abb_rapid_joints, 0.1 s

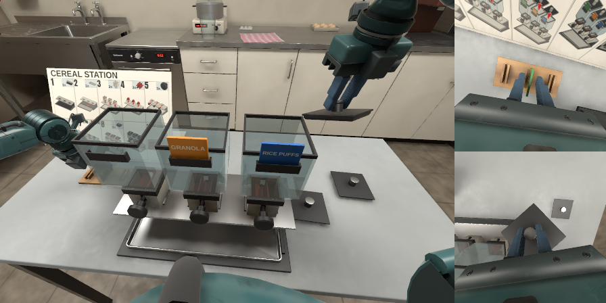R joints 126 63 -100 109 105 -99 46, 423 -300 296, 16 -1 -99, 0 -100 0, 23. L joints 84 50 -95 84 79 -62 24, 589 291 51, 33 -7 -94, -22 -97 -1, 24. Torso joints 309. Base. Camera 112 -15 484, 73 -13 -67, -18 -98 0
T_ROB_R: MoveAbsJ [125.7,63.2,-99.9,108.6,105.3,-99.4,45.8], vmax, fine, tool0;
T_ROB_R: g_MoveTo 22.6;
T_ROB_L: MoveAbsJ [84.0,50.0,-95.2,83.6,78.6,-61.6,23.9], vmax, fine, tool0;
T_ROB_L: g_MoveTo 23.6;
Set_torso [309.0];
Set_base [0.0,0.0,0.0];

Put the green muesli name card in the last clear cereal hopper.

T_ROB_R: g_MoveTo 17.4;
T_ROB_L: g_MoveTo 0.0;
